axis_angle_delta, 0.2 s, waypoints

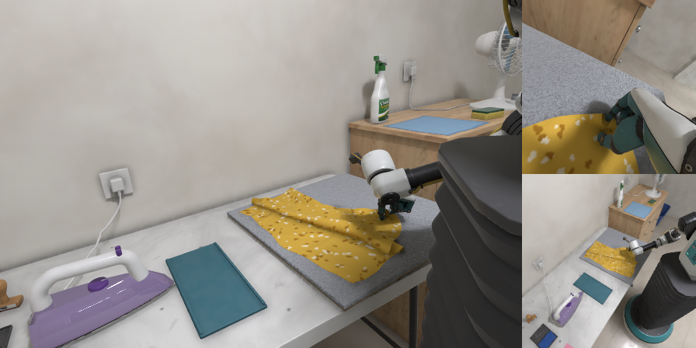R 171 -514 36, 15 -17 -97, -73 -68 1, 12, tips 15 27 125, 15 65 126, 7 43 74, -10 40 66, -22 40 59. Camera 255 386 491, 30 -90 -33, -95 -28 -9

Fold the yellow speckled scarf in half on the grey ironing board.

position: -0.2 -0.2 -0.1; rotation: -0.15 0.96 -0.24 0.1; gripper: 0.0; thumb: 0.1 1.3 -0.3; index: 0.2 -1.0 -0.3; middle: 0.0 0.0 0.0; ring: 0.0 0.0 -0.1; little: 0.0 0.0 0.0
